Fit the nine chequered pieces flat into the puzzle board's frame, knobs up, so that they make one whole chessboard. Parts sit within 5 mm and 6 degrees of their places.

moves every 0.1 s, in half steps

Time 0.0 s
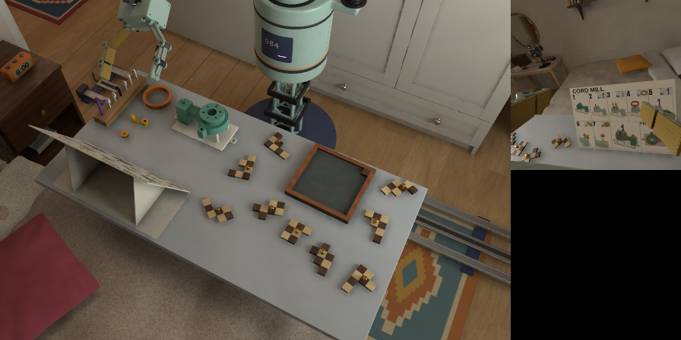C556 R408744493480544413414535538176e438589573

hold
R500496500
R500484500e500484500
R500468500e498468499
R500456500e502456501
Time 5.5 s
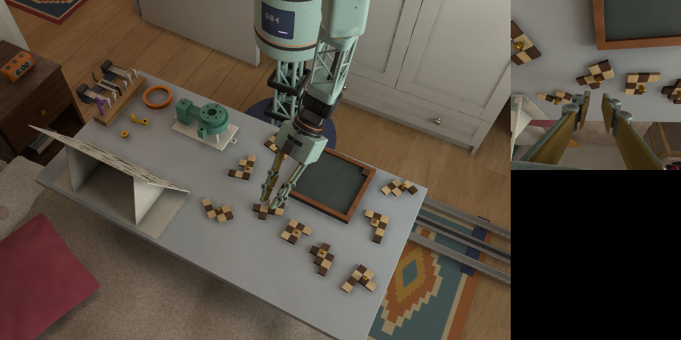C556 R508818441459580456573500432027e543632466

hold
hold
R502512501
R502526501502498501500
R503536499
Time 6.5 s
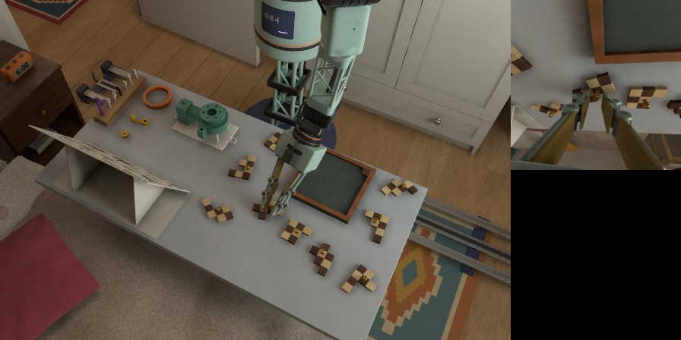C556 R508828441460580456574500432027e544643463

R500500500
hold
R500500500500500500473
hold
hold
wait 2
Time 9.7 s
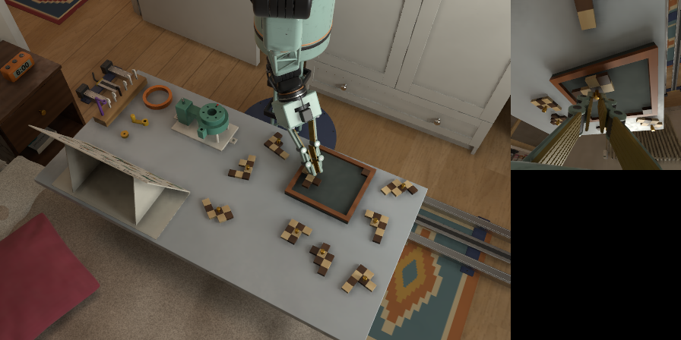C556 R542821472530581449586500550011e512649461

hold
R500502500
R500504500
R500506500
R500508500
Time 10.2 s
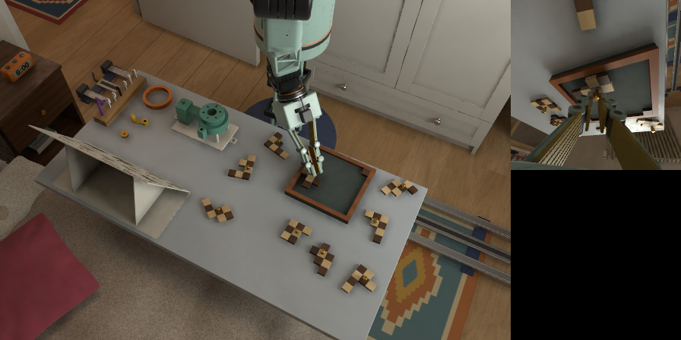C556 R542823472530581449586500550011e512650461

R500512500
R499512502
R499508502
R500506500
hold
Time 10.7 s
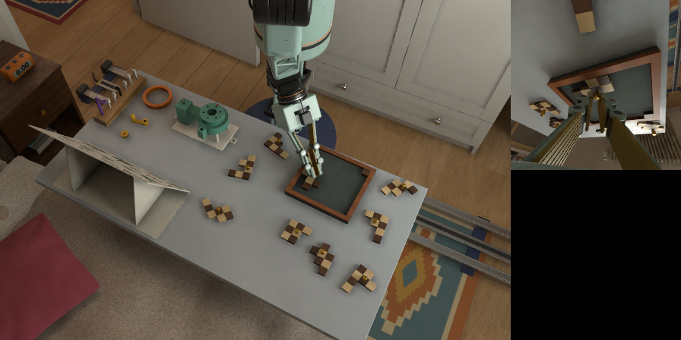C556 R542825472530581449586500550011e511653460

hold
hold
R500500500500500500515
hold
hold
hold
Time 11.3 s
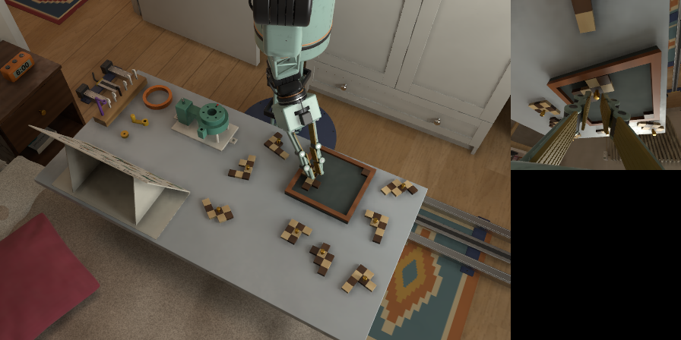C556 R542825472530581449586500550027e512653460

hold
hold
R498488499
R499468497
R495458482500496500500
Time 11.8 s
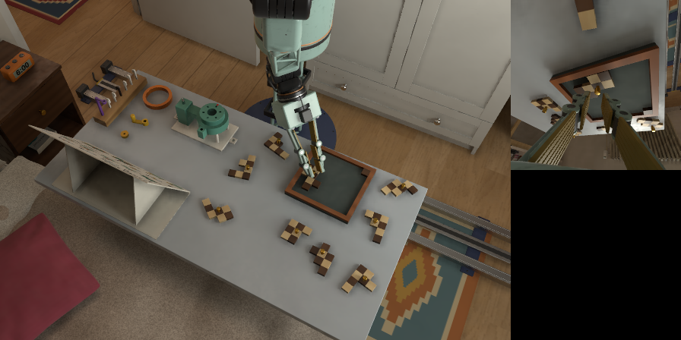C556 R542821472530580449586500550026e511649461

R486460454500488500500
R475472425501482498500
R467484404501478498500
R463492388501474498500
R460496380501472498500
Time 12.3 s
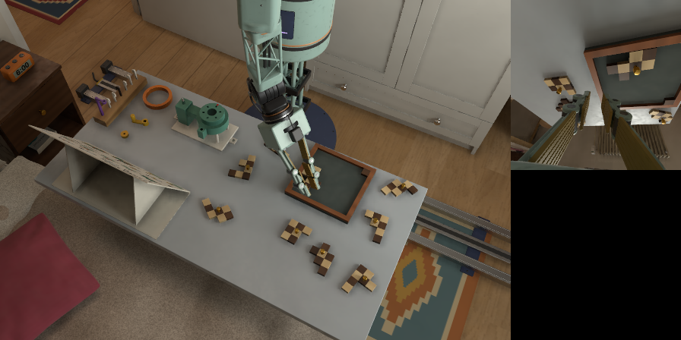C556 R535816448540580455575500566026e500632468

R461498383500474500500
R462502390500476500500
R467508408498480499500
R473516428497486501500
R485520451497492501500
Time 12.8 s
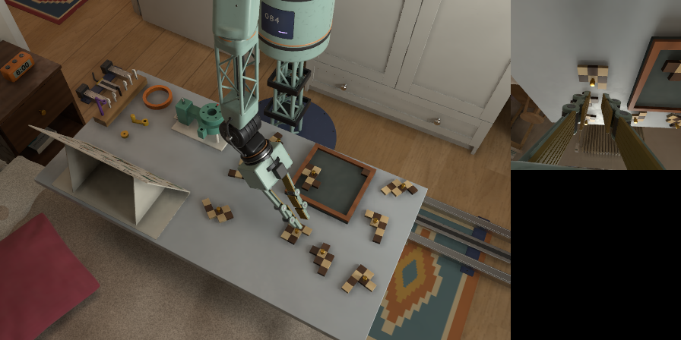C556 R526818423548580464561499579026e490633470

R496520476497496501500
R499516493
hold
hold
hold
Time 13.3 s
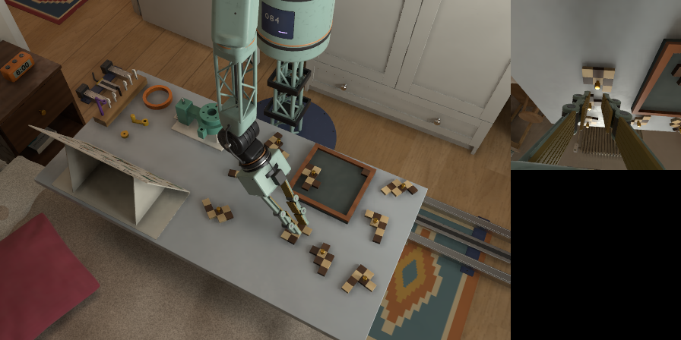C556 R526821421548580464560500580026e489636469

R500508500
R501518498
R501526498
R500530500
R499526502
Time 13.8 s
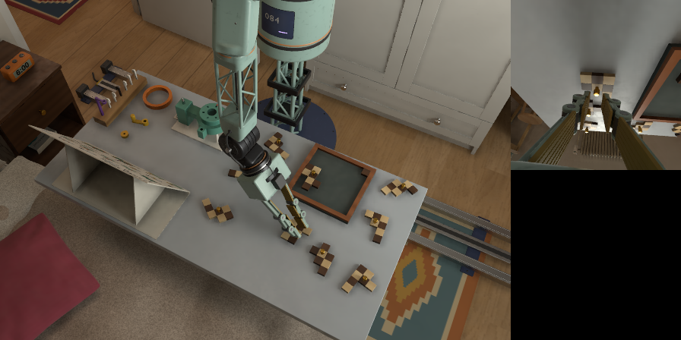C556 R526826421548580464560500580026e489641467

R500518500
R500508500
hold
hold
hold
R500502500500500500474
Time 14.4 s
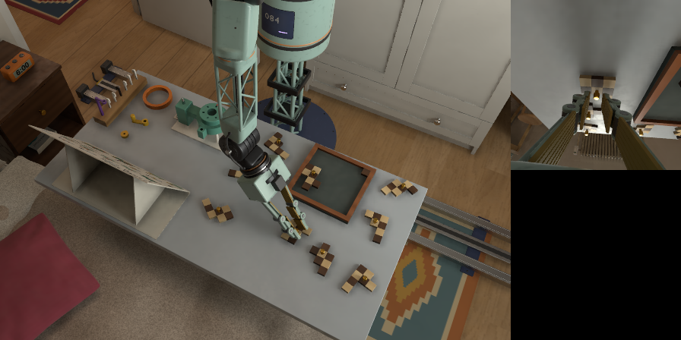C556 R526828421548580464560500580026e489643466

hold
R500500500
hold
hold
hold
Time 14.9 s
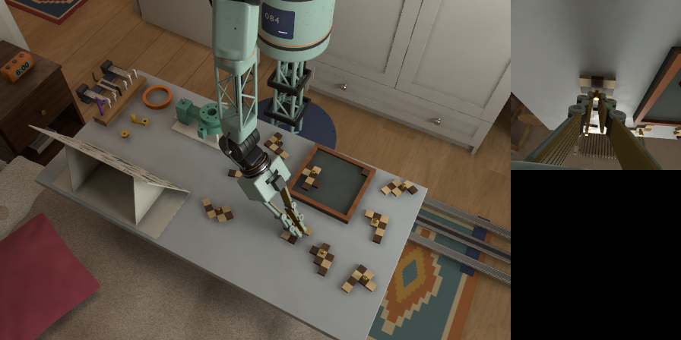C556 R526828421548580464560500580011e489644466

R500490500
R500472500
R503454503500502500500
R508442510500506500500
R517446516502512501500
